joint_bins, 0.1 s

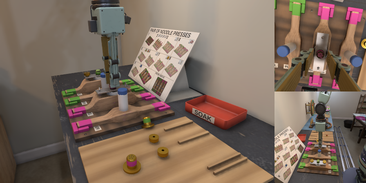R joints 3 33 130 0 17 -3, 599 -34 107, 0 0 -100, 1 -100 0, 41. Torso joints 146. Camera 398 -697 329, 38 85 -37, 90 -42 -3

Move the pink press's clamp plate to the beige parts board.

128 129 128 128 126 128 59 128
